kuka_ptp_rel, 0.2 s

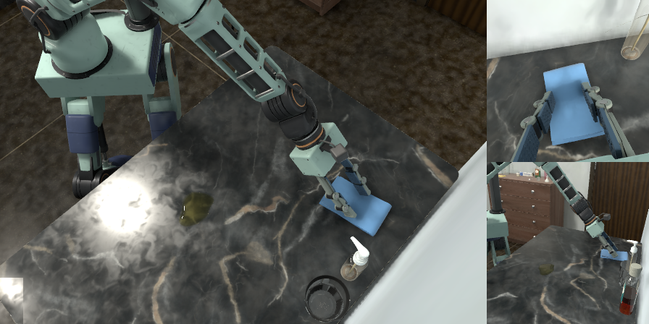R joints -55 48 11 94 -112 13 -67, 387 625 29, 40 55 -73, 81 -59 0, 50. Torso joints 243. Camera 725 428 849, -47 -5 -88, 0 100 -5

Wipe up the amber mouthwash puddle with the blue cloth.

PTP_REL {A1 -0.04, A2 0.00, A3 -0.02, A4 0.00, A5 0.05, A6 0.02, A7 -0.03}
